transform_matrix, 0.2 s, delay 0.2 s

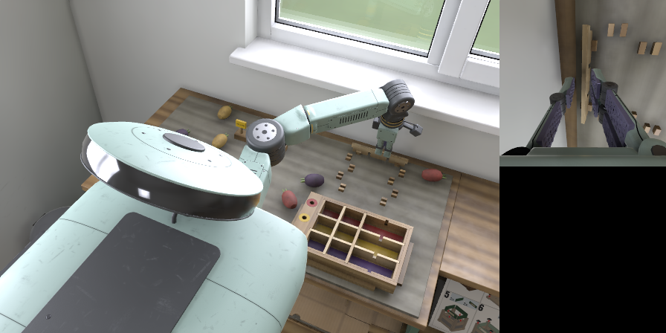R 897 -195 69, 30 1 -95, -95 -2 -30, 24. Base. Camera -219 -288 1014, 64 31 -70, 44 -90 0
matrix: 0.021 -0.954 0.301 0.897 -1.000 -0.019 0.007 -0.195 -0.001 -0.301 -0.954 0.069; gripper: 0.024
base: 0.000 0.000 0.000

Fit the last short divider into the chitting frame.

matrix: 0.006 -0.956 0.292 0.900 -1.000 -0.006 0.002 -0.193 0.000 -0.292 -0.957 0.064
